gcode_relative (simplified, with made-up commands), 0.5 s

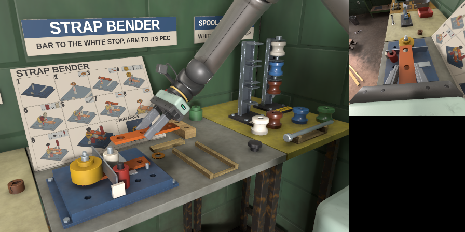R 515 352 126, 2 78 -62, 100 -3 0, 41. Camera -101 646 404, 80 -50 -33, -54 -84 -2

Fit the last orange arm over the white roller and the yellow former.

G91 G1 X7.1 Y82.4 Z4.0 A0.3 B-0.2 C1.5 S31.0
